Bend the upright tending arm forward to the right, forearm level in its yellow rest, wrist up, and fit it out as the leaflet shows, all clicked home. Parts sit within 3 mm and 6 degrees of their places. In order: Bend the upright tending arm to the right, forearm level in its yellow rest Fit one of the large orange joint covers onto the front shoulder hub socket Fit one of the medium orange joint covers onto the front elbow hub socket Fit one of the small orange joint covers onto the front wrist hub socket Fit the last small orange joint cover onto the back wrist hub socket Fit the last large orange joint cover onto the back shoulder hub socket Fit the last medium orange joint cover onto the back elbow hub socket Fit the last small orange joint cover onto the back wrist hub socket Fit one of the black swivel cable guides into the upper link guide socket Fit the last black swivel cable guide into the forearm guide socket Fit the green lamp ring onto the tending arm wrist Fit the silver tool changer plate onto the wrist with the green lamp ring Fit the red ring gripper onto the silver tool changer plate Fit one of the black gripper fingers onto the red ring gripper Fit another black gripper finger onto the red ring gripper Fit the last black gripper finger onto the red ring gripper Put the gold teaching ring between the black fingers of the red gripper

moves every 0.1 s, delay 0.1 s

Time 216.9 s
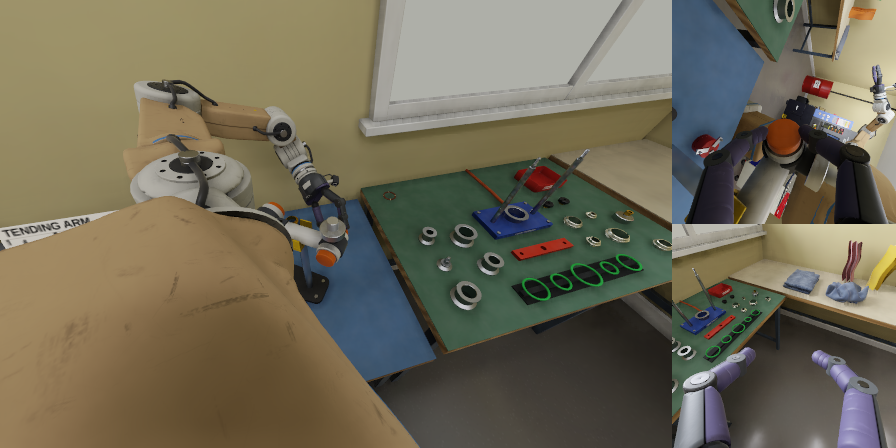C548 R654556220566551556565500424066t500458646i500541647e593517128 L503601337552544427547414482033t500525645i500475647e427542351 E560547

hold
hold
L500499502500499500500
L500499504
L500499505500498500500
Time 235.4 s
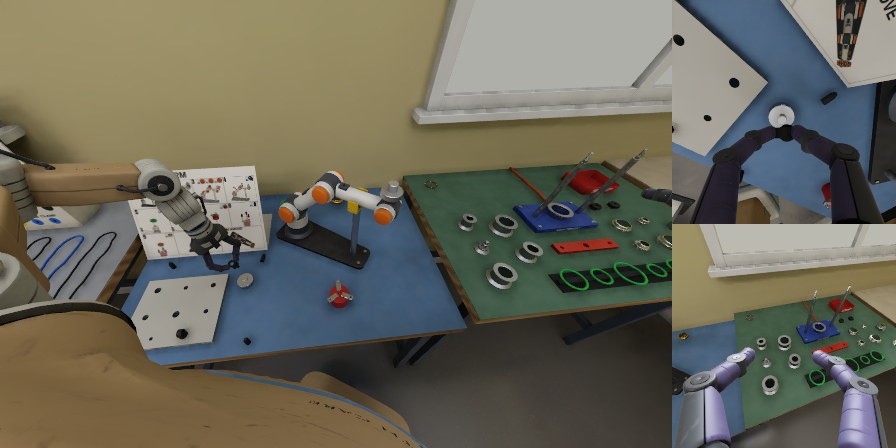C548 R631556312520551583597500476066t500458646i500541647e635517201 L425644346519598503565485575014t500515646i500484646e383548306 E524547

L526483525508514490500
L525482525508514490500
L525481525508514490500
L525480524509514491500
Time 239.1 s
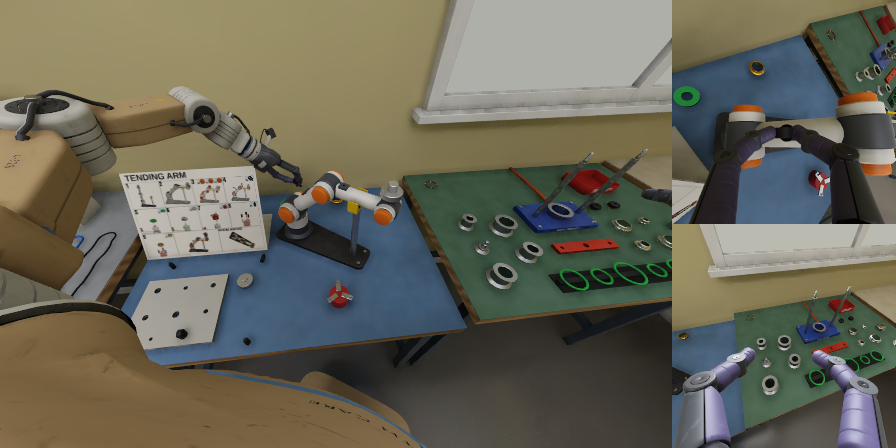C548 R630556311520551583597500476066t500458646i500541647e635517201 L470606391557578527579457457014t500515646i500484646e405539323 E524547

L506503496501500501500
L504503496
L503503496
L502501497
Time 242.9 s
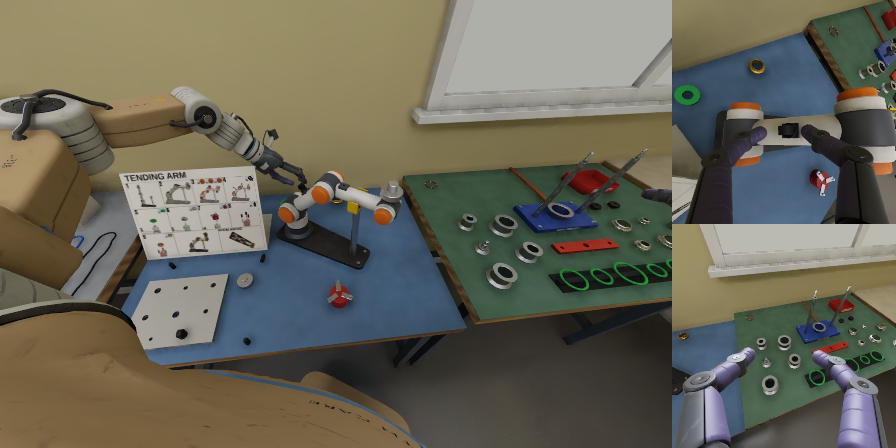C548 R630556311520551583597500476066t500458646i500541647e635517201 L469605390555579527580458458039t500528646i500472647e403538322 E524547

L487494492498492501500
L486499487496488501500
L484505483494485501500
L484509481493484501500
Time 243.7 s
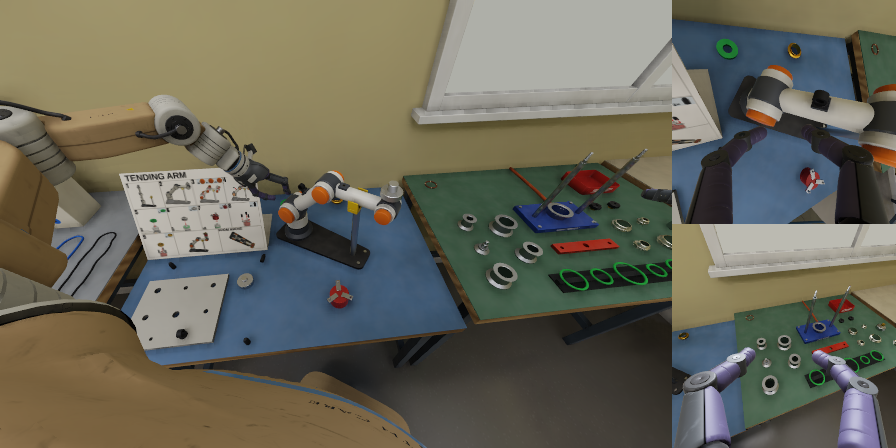C548 R631556311520551583597500476066t500458646i500541647e635517201 L456611377539586533591458501039t500528646i500472647e391540315 E524547

L483517477491483502500
L482517476491483502500
L482517475491484502500
L482518474491484502500
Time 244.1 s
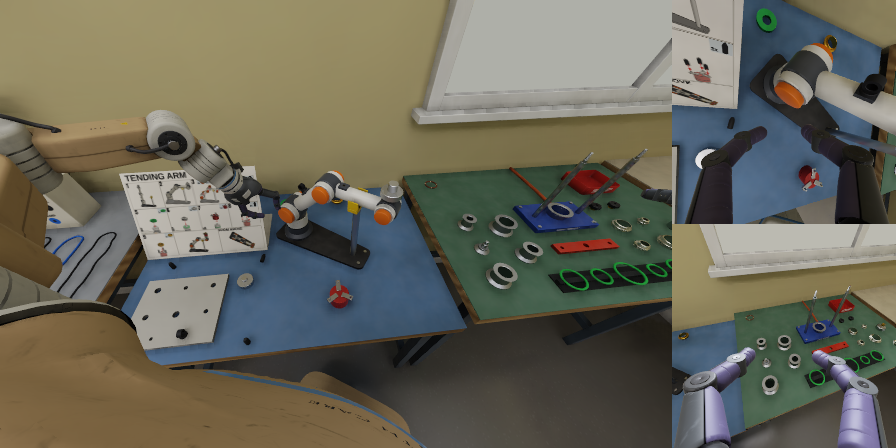C548 R631556311520551583597500476066t500458646i500541647e635517201 L449620367529591530588462528039t500528646i500472647e388542312 E524547

L481519474492484502500
L481518474492484503500
L479518472491484504500
L479518470491484504500
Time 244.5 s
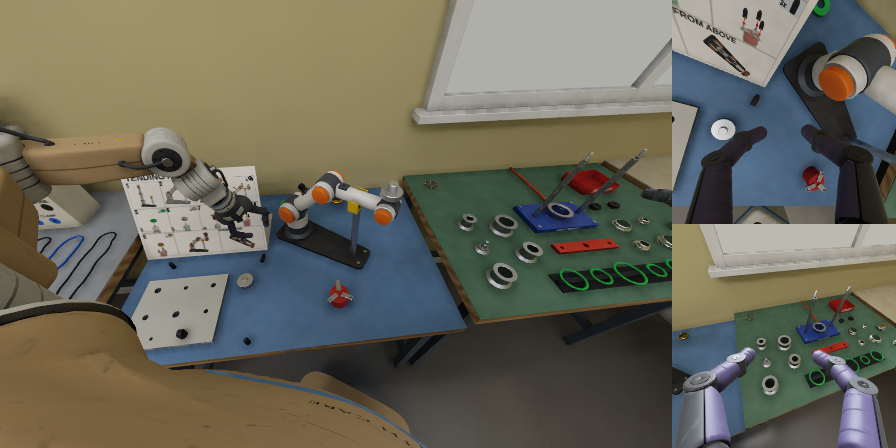C548 R631556311520551583597500476066t500458646i500541647e635517201 L440628356519595525579470553039t500528646i500472647e385544309 E524547

L478519470492484504500
L477518470492484504500
L476517470493484505500e497500497
L476517469493484506500
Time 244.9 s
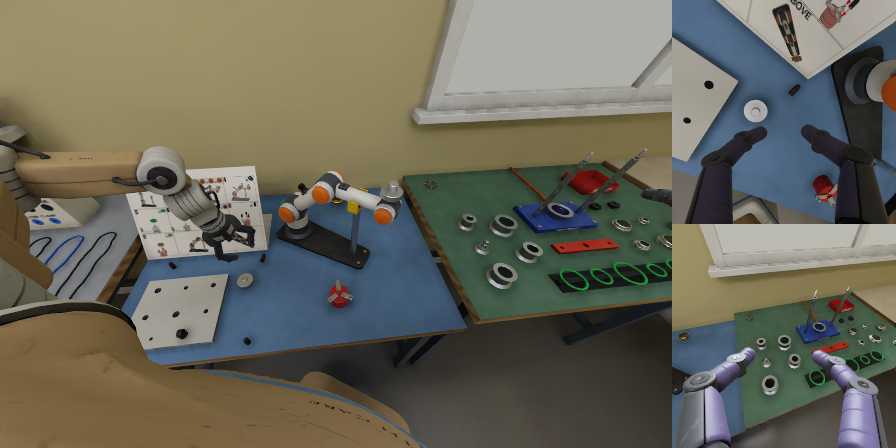C548 R631556312520551583597500476066t500458646i500541647e635517201 L430637343508598517565482574039t500528646i500472647e383545306 E524547

L476516468493484506500
L475516467494484506500
L474514468495483506500
L474513467496483507500
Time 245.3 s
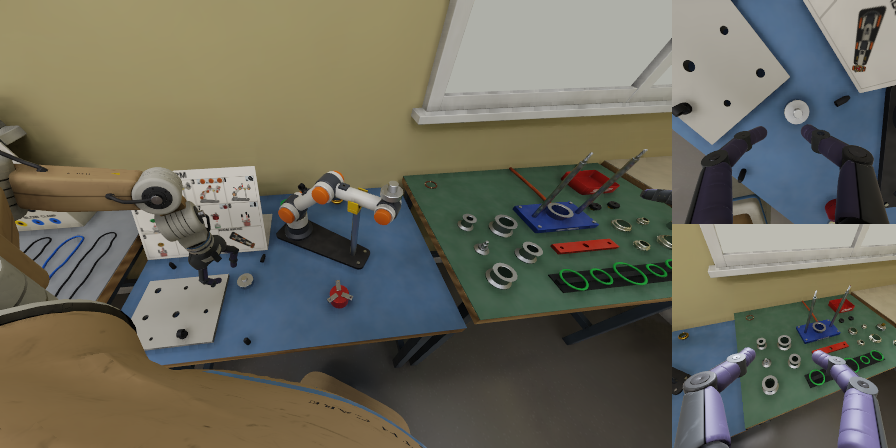C548 R631556312520551583597500476066t500458646i500541647e635517201 L419644329496600508546494589039t500528646i500472647e381546304 E524547

L475512467496483507500
L475511467497483507500
L476509468499483507500
L477508467500483507500
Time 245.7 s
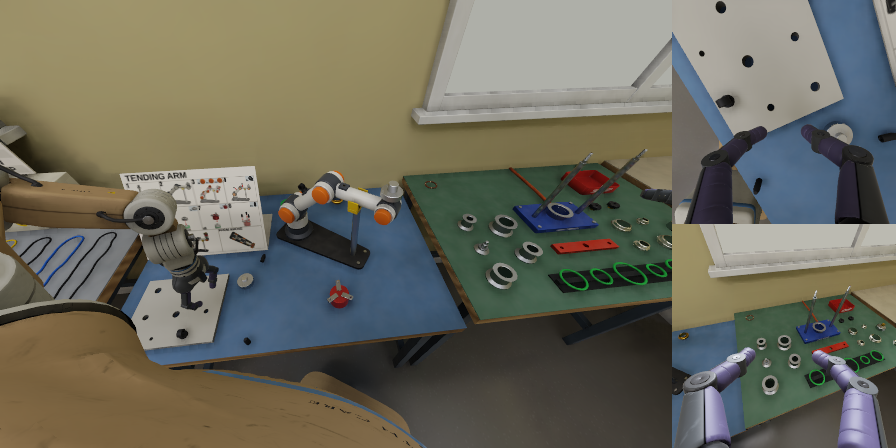C548 R631556312520551583597500476066t500458646i500541647e635517201 L408649315485599502522501598039t500528646i500472647e378548300 E524547

L479506468500483506500
L480504468501483506500
L483503470502484505500
L486502474502486504500
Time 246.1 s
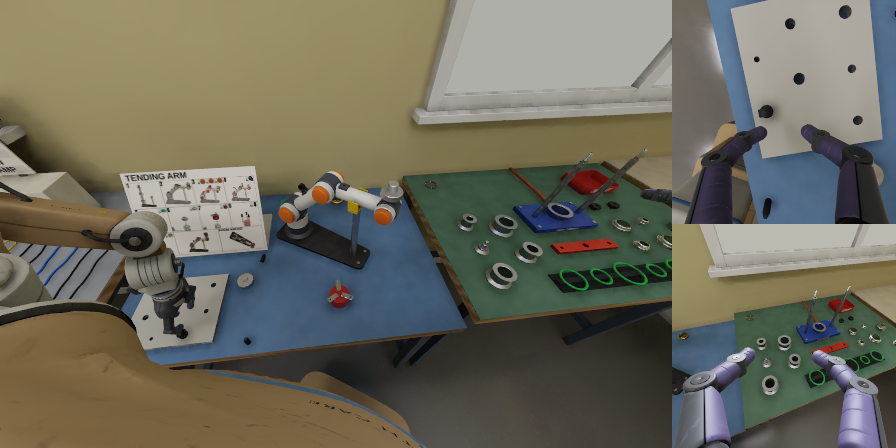C548 R631556312520551583597500476066t500458646i500541647e635517201 L399652302476597499496501600039t500528646i500472647e376548297 E524547

L492500484501491502500
L498499494500497501500
hold
hold
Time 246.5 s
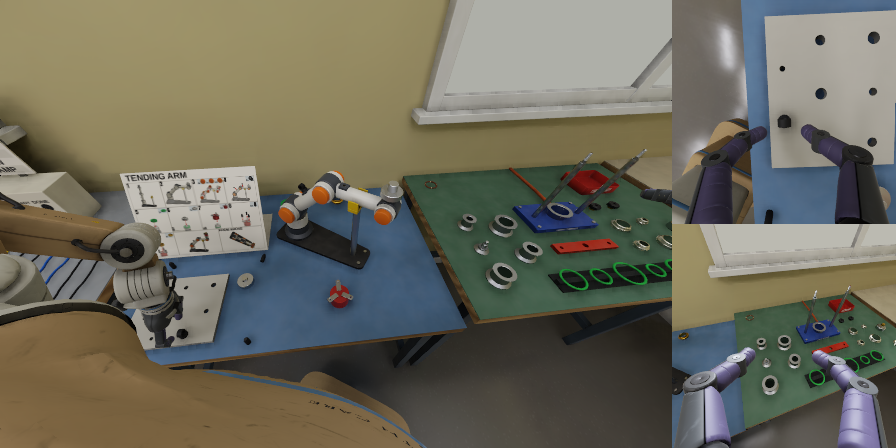C548 R631556312520551583597500476066t500458646i500541647e635517201 L397652298474597497489500599039t500528646i500472647e375549296 E524547

L498508499
L497516498t500497500i500506499
L496519498t500498500i500502500
L497517498t500496499i500507498
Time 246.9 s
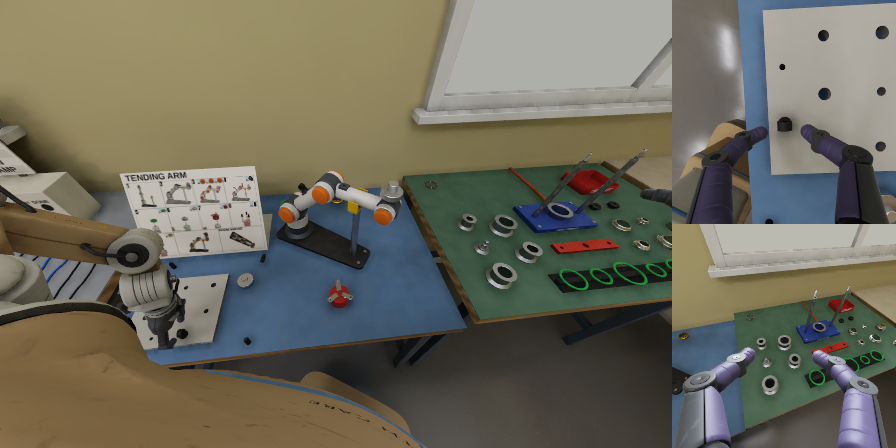C548 R631556312520551583597500476066t500458646i500541647e635517201 L397658298474597497489500599034t500526646i500475646e377551298 E524547

L498513499t500500501i500499500
L499509499
L500504499t500501501
hold
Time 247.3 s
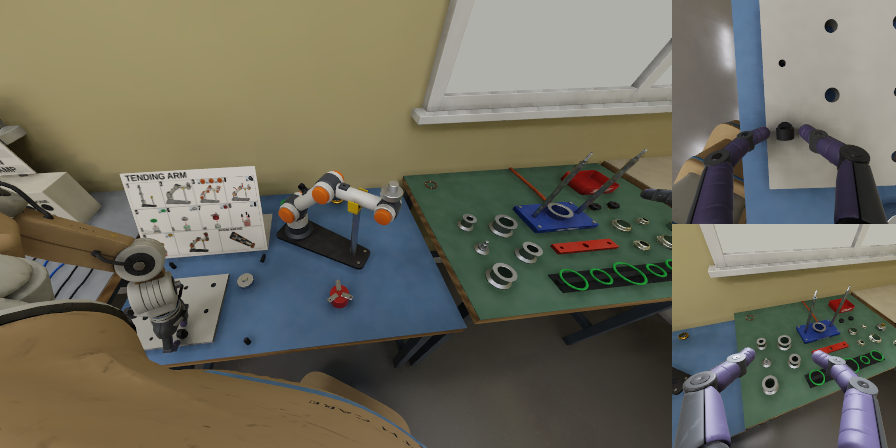C548 R631556312520551583597500476066t500458646i500541647e635517201 L396663298474597497489500599034t500526646i500475646e378553299 E524547

L500499499
hold
Lt500494500i500504501
hold
L500498499t500494499i500504500
Lt500494500i500506500
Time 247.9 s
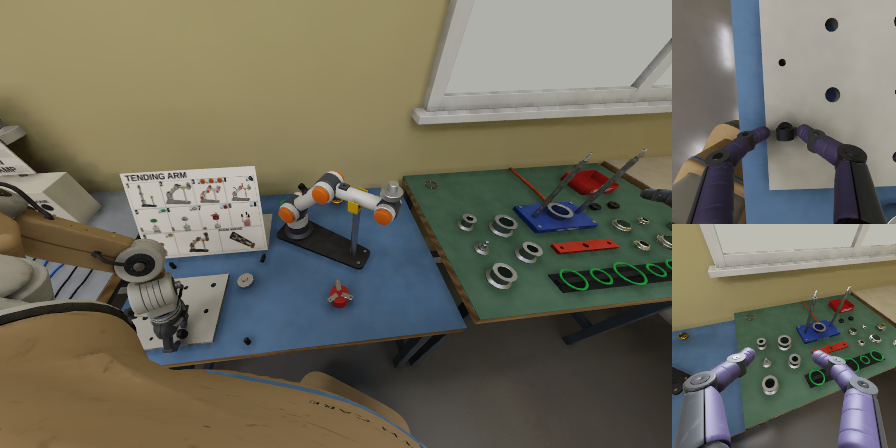C548 R631556312520551583597500476066t500458646i500541647e635517201 L396663298474597497489500599027t500521646i500477647e378553299 E524547

Lt500494500i500506500
hold
Lt500495500i500506500
Lt500497499i500505498
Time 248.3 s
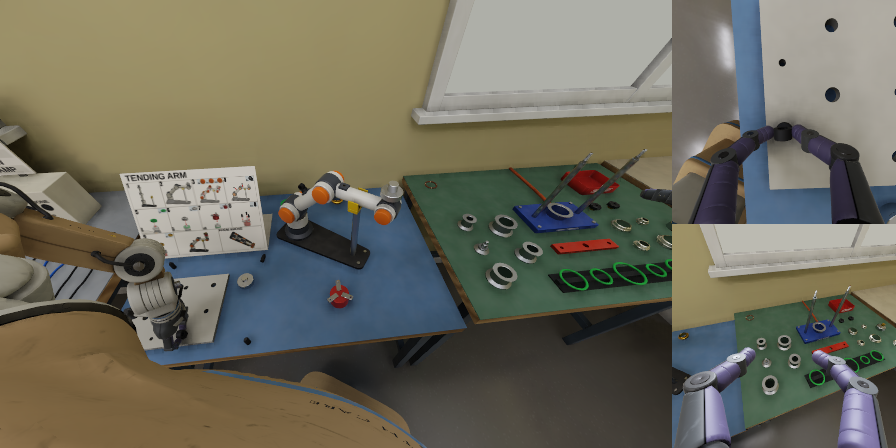C548 R631556312520551583597500476066t500458646i500541647e635517201 L396663298474597497489500599018t500516647i500482647e378553299 E524547

Lt500494497i500510496
Lt500491496i500514494
L500498499t500491496
L500494499t500490496
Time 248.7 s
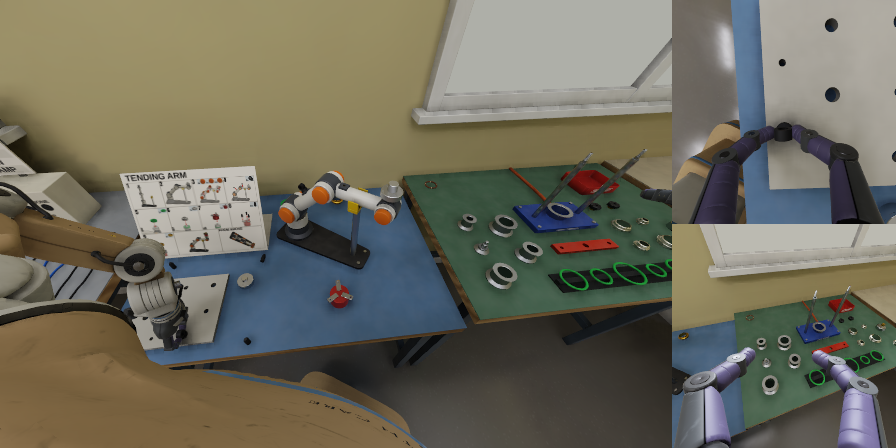C548 R631556312520551583597500476066t500458646i500541647e635517201 L396663298474597497489500599015t500515646i500483646e378553299 E524547

L500490499
L500487499
L500486499
L500483501500502499500
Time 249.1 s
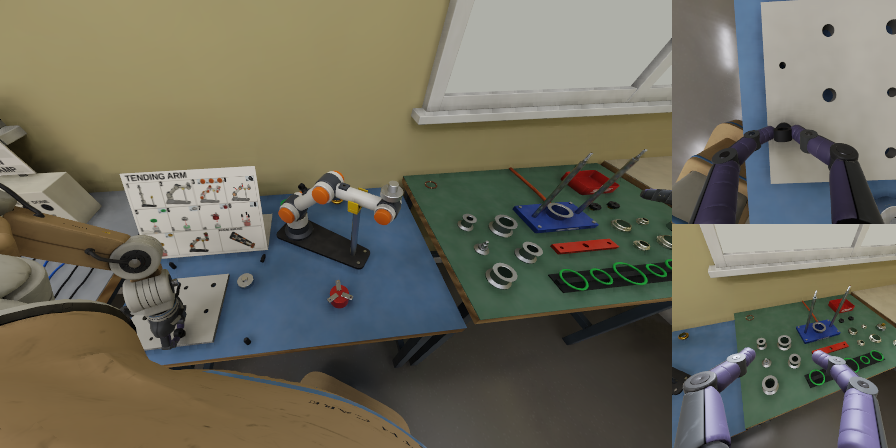C548 R631556312520551583597500476066t500458646i500541647e635517201 L396659298474597497489500599014t500515646i500483646e376550297 E524547

L499481504499505499500
L498481511498510498500
L497481519497515497500
L496481526498518497500
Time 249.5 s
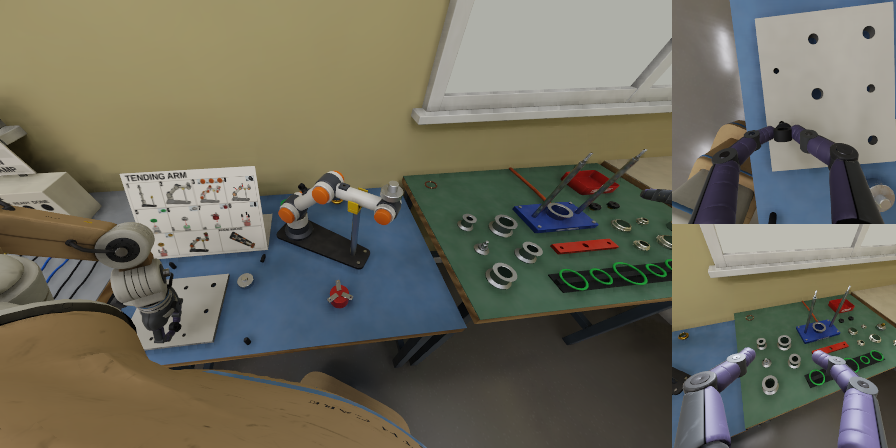C548 R631556312520551583597500476066t500458646i500541647e635517201 L396651301477597498500502600014t500514646i500483646e373546292 E524547

L496480531498519498500
L497480533498519499500
L499479535499519499500
L501477535500519500500
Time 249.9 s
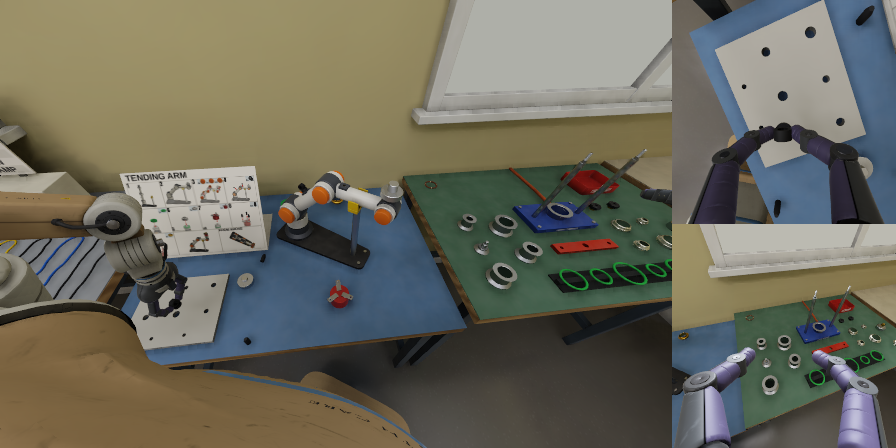C548 R631556312520551583597500476066t500458646i500541647e635517201 L394643315480598501528505596014t500514646i500483646e372544291 E524547

L503476535500519501500
L506475535500519502500
L509476533500518502500
L510479527500516502500e510498519
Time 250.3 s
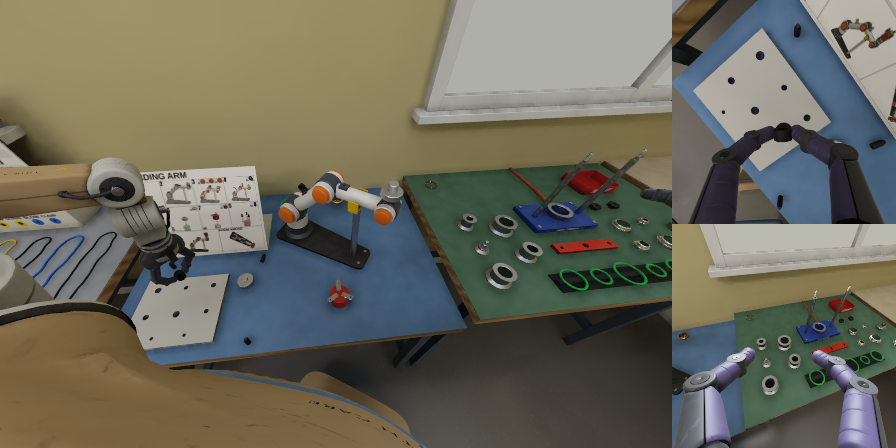C548 R631556312521551583597500476066t500458646i500541647e635517201 L396633331480598507554505584014t500514646i500483646e375543296 E524547

Re499499501 L508483520500513503500e511490518
L507483518501511503500e512486516
Re499498501 L510477524501514504500e515480520
L514474528501516505500e521477524
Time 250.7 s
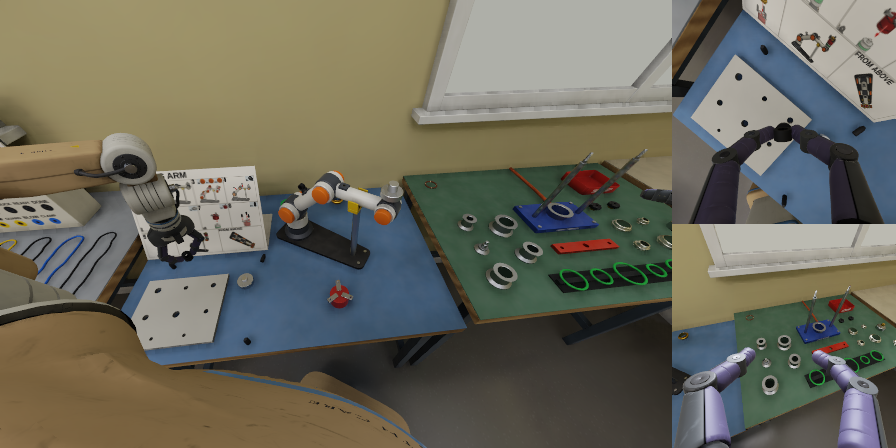C548 R631556312521551583597500476066t500458646i500541647e635517201 L400626341479597511569507572014t500514646i500483646e380539302 E524547

L518473528501517507500e524477525
L520473526501518507500e527477524
L523474525500518507500e528476522
L524474523500517507500e530476520
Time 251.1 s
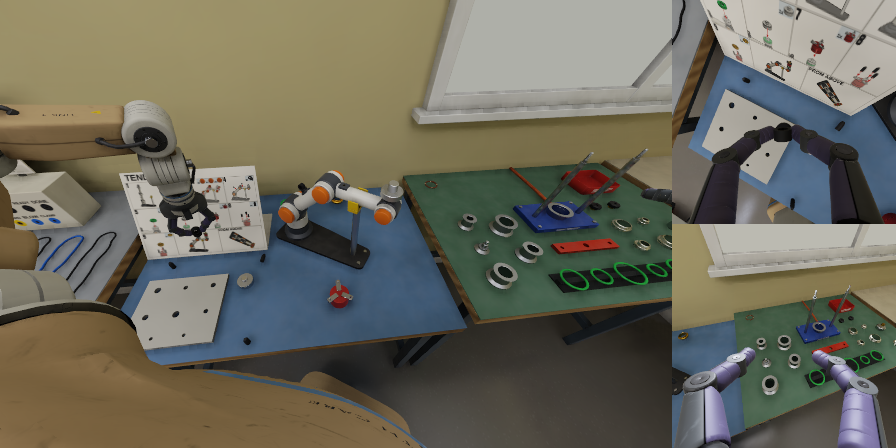C548 R631556312521551583597500476066t500458646i500541647e635516201 L407615353473595518585515551014t500514646i500483646e390528312 E524547

L527474521500518507500e533477519
L530474519500518507500e535477517
L534474518500517507500e540474515
L538473517499518507500e544473512
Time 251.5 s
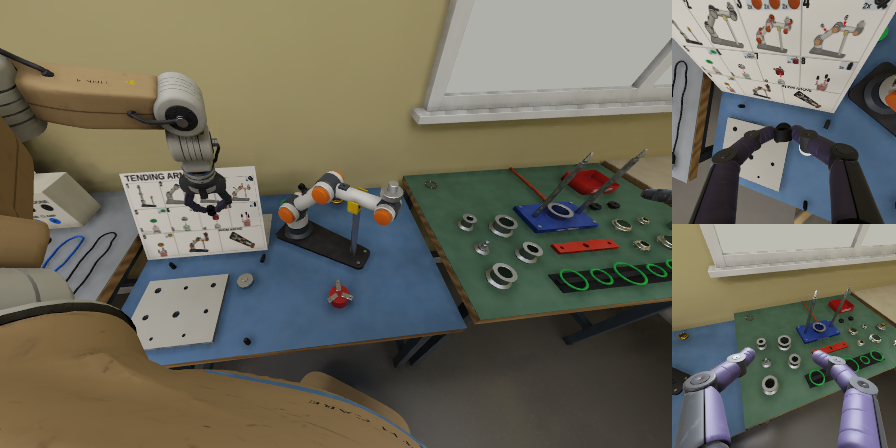C548 R631556311521551583597500476066t500458646i500541647e635516201 L420604363468592525593525527014t500514646i500483646e405518319 E524547

L541475514498517506500e543477509
L545476512497517504500e545477505
L548477510497517502500e544480503
L549479508497516501500
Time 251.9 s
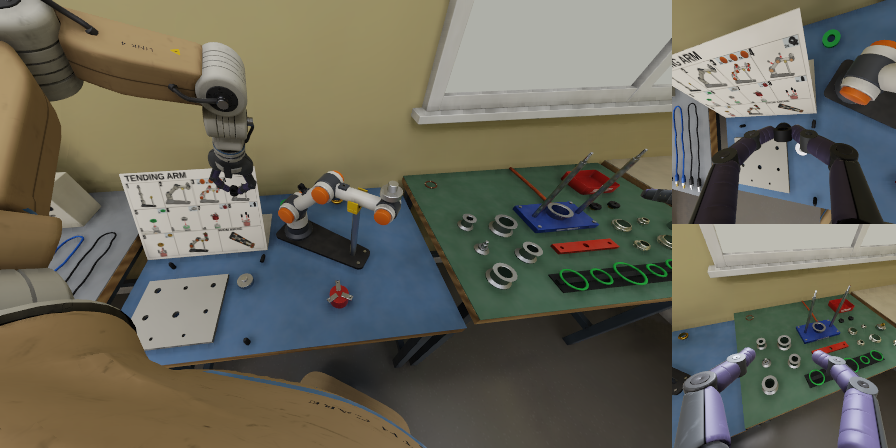C548 R630556311521551583597500476066t500458646i500541647e634516201 L438593369468590530594533502014t500514646i500483646e423507321 E524547

L549483505497514499500
L551485504497514497500
L551487503497513495500
L551489501496512494500
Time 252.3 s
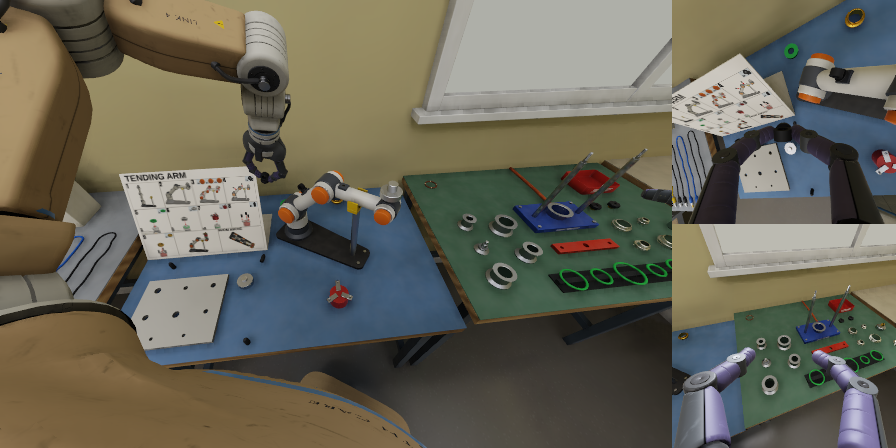C548 R630556311521551583597500476066t500458646i500541647e634516201 L460587372476592532593531480014t500514646i500483646e436504321 E524547

L552491500496511493500
L551492499496510491500
L552494498496510489500
L551496497496509488500
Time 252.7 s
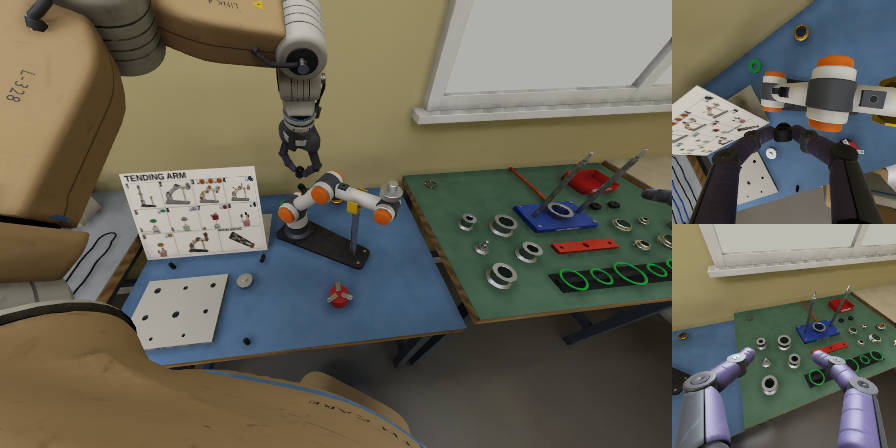C548 R630556311521551583597500476066t500458646i500541647e634516201 L483583372492595529591519464014t500514646i500483646e447505321 E524547

L549497497497509487500
L545498497497508488500
L529499498498505492500
L511498499
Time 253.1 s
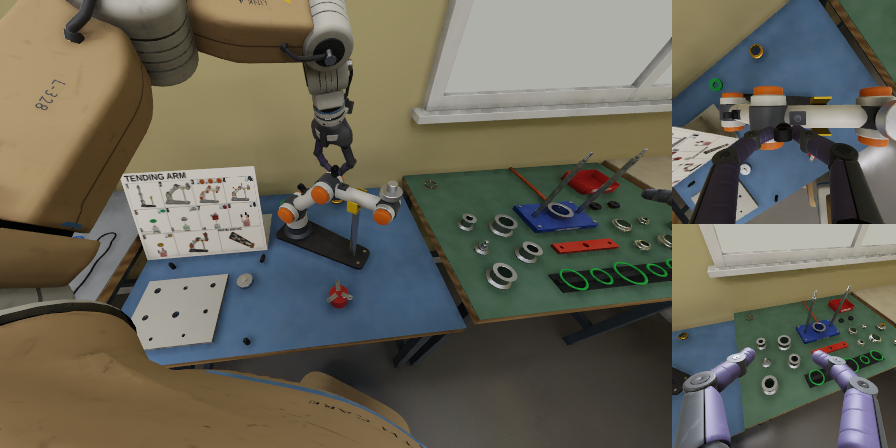C548 R630556311520551583597500476066t500458646i500541647e634516201 L505583371510597523588502452014t500514646i500483646e454508321 E524547

hold
L497499499
hold
hold
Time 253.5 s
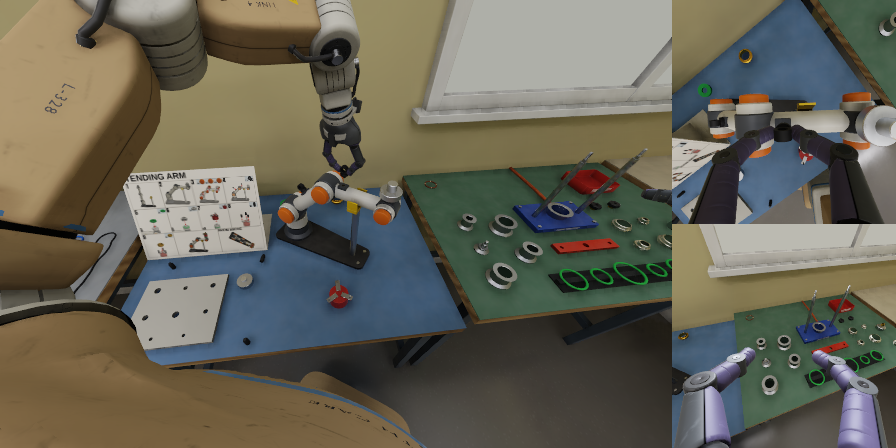C548 R630556311520551583597500476066t500458646i500541647e634516200 L506583371512596523587501452014t500514646i500483646e454508321 E524547

hold
L497500499
L496499499
hold
hold
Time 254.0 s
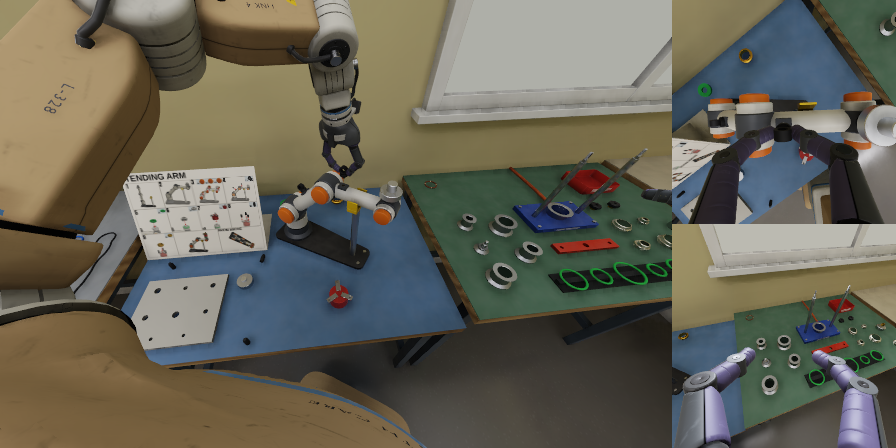C548 R630556311520551583597500476066t500458646i500541647e634516200 L506583371512596523588501452014t500514646i500483646e454508321 E524547

hold
L499507499501500503500
L500514499502499505500
L501514499502499504500
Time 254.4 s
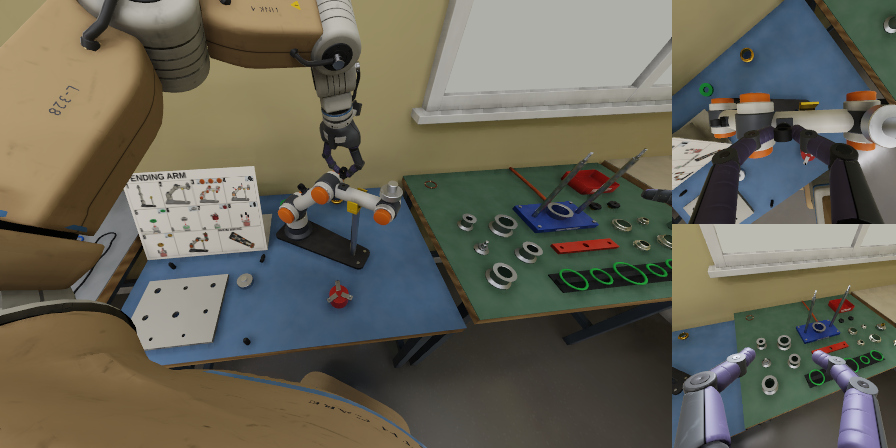C548 R630556311520551583597500476066t500458646i500541647e634516200 L506586371508597524588505452014t500514646i500483646e457509321 E524547

L500510499501500502500
L498508499501500501500
L497506499
hold
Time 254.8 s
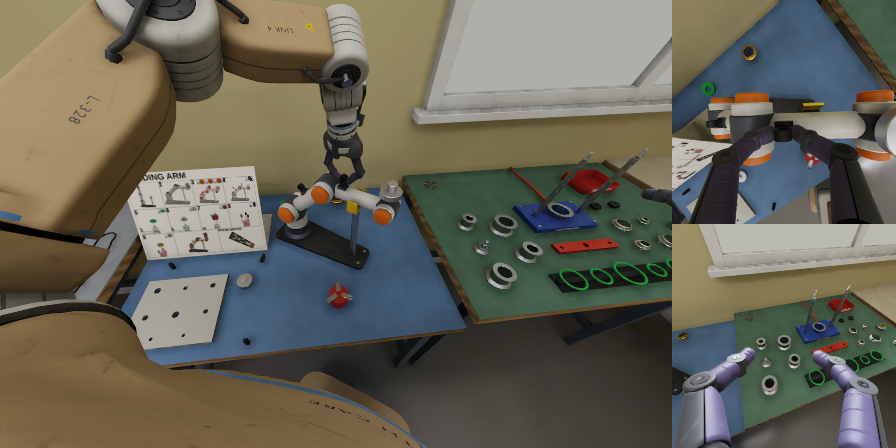C548 R630556311520551583597500476066t500458646i500541647e634516200 L506590371506596526588507452014t500514646i500483646e458511321 E524547

hold
hold
L499503499t500488495i500518493
L498506499t500487495i500519493
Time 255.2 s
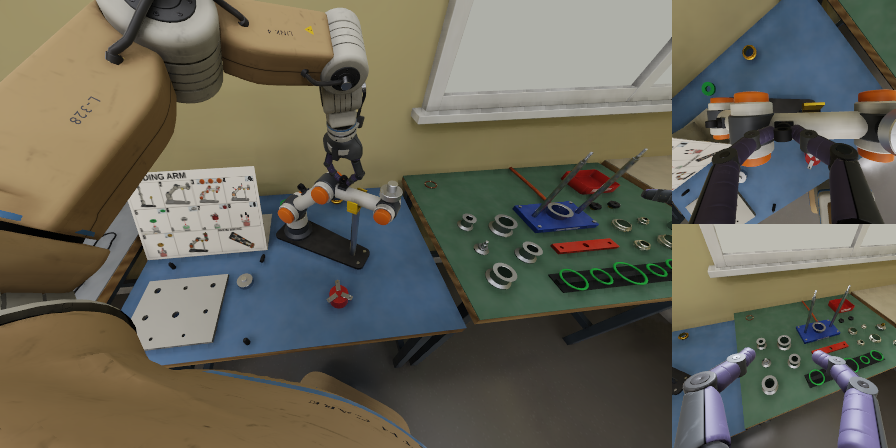C548 R630556311520551583597500476066t500458646i500541647e634516201 L506591371506596526588507452014t500514646i500484646e458512322 E524547

L498505499i500519492
Li500519492
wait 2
L498499499
L498497499
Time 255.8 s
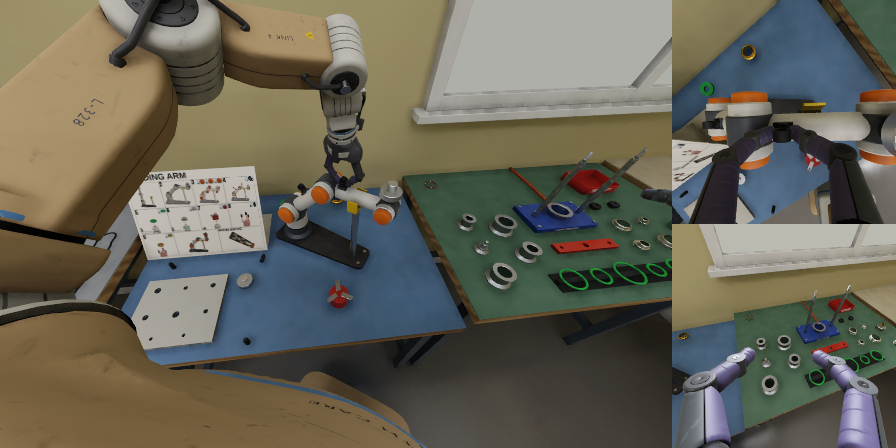C548 R630556311520551583597500476066t500458646i500541647e634516201 L506592371506596526588507452013t500513645i500484646e458512322 E524547

L498497499
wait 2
Lt500494498i500510497
Lt500499500i500501500
Lt500502500i500498500
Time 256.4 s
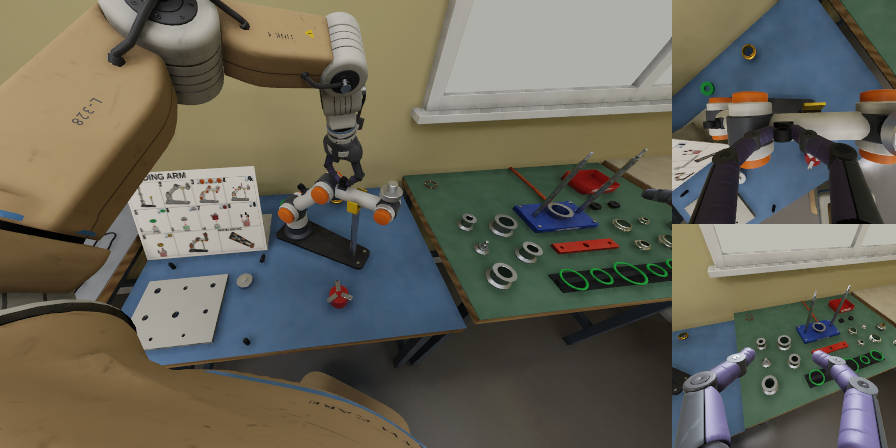C548 R630556311520551583597500476066t500458646i500541647e634516200 L506591371506596526588507452014t500514646i500483647e458512322 E524547

Lt500504500i500496500
Lt500512499i500490499
Lt500525499i500476499
Lt500525500i500477500
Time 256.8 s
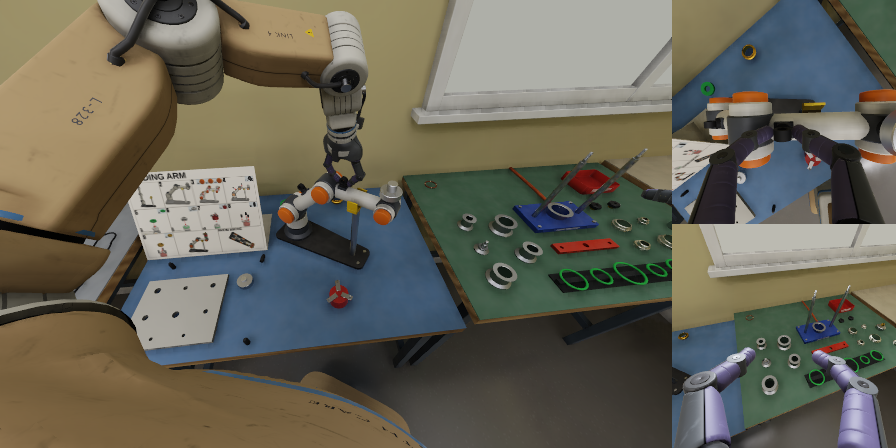C548 R630556311520551583597500476066t500458646i500541647e634516200 L506591371506596526588507452028t500522646i500477647e458512322 E524547

Li500484500
Li500491500
Lt500502500i500491500
Li500491500
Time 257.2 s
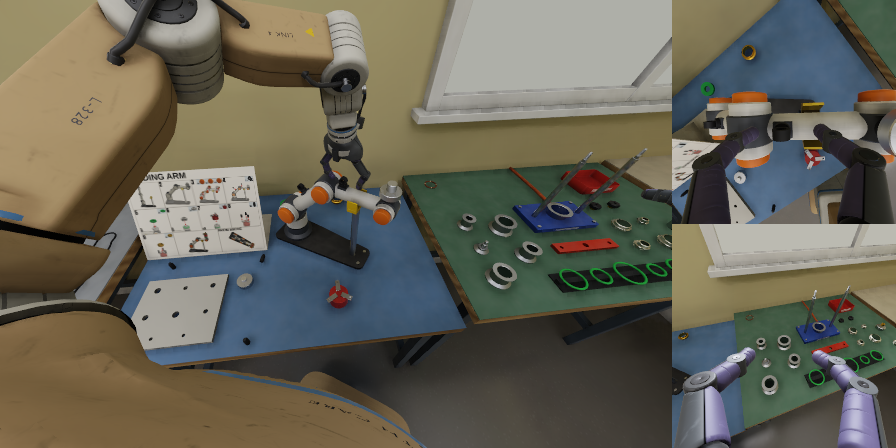C548 R630556311520551583597500476066t500458646i500541647e634516201 L506591371506596526588507452065t500544646i500462646e458512322 E524547

Li500490500
Li500489500
Li500488501
Li500488501
Li500489501
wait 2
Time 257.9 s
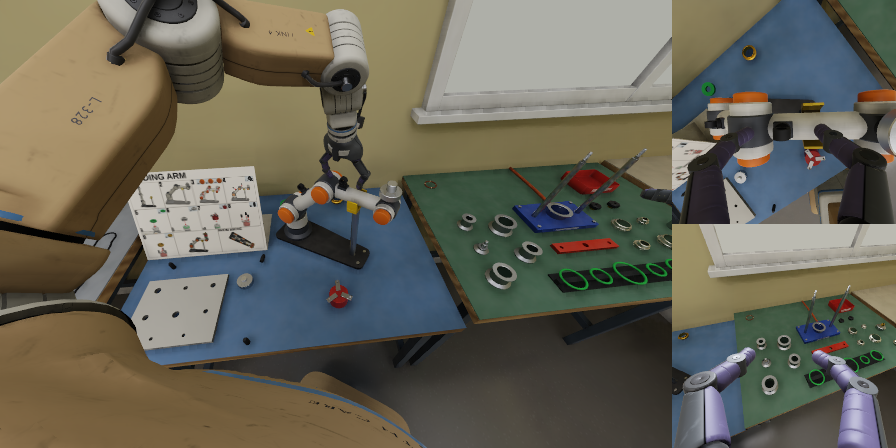C548 R630556311520551583597500476066t500458646i500541647e634516201 L506590371506596526588508452071t500544646i500456646e458512322 E524547

L497499499
L497495499i500493500
L497491498i500496500
L498488497i500503500
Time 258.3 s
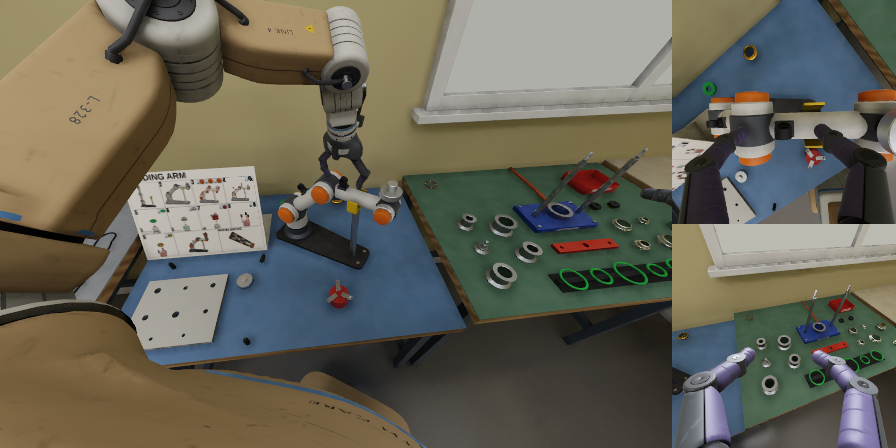C548 R630556311520551583597500476066t500458646i500541647e634516201 L506589371506596526588507452077t500544646i500449647e458511321 E524547

L498486497i500507500
L497485498
L494484499501499499500i500505500
L490483501503499499500
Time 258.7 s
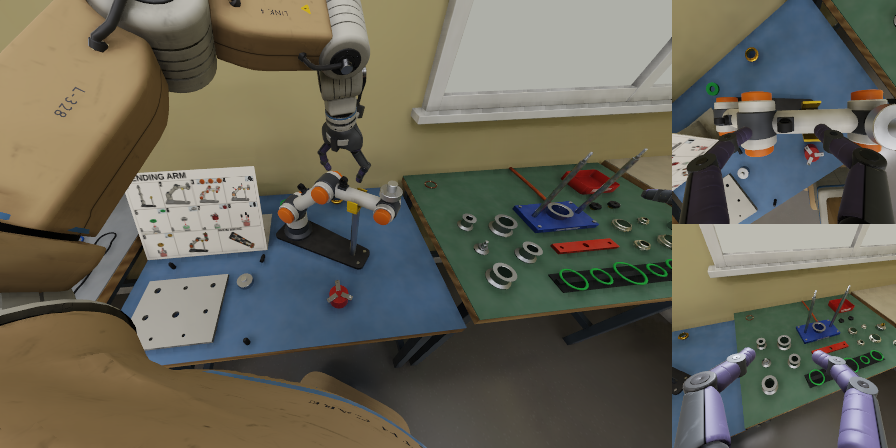C548 R630556311520551583597500476066t500458646i500541647e634516201 L505583371506596527588507453071t500544646i500456647e456507320 E524547

L483482505506497497500
L477484510511495495500
L470489513514494494500
L466496512515494494500
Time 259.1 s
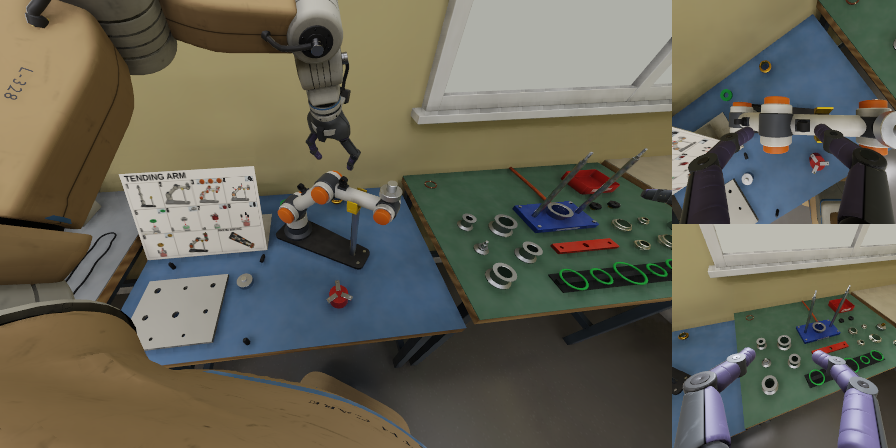C548 R630556311520551583597500476066t500458646i500541647e634516201 L496577375510591541591508460070t500544646i500457647e442504321 E524547

L464501512516494493500
L461504511516494493500
L460506510516493493500
L458508510517493493500
